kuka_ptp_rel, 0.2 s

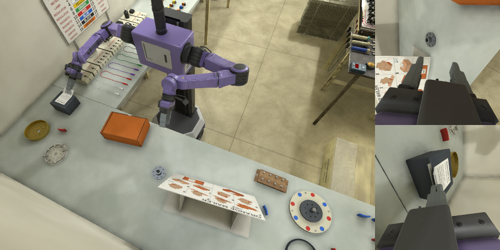R joints 129 118 47 123 -109 -39 -68, 504 -461 95, 87 7 -50, 49 4 87, 0. L joints 134 73 57 136 -89 -89 13, 490 266 181, 66 12 -74, -73 -14 -67, 57. Torso joints 712. Base. Camera 930 672 1105, -45 -27 -85, -47 88 -3

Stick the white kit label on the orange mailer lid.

R: PTP_REL {A1 0.20, A2 -1.76, A3 5.12, A4 0.68, A5 4.90, A6 -5.08, A7 1.72}
R: GRIP(0.0)
L: PTP_REL {A1 0.13, A2 0.35, A3 0.01, A4 0.27, A5 0.02, A6 -0.14, A7 -0.04}
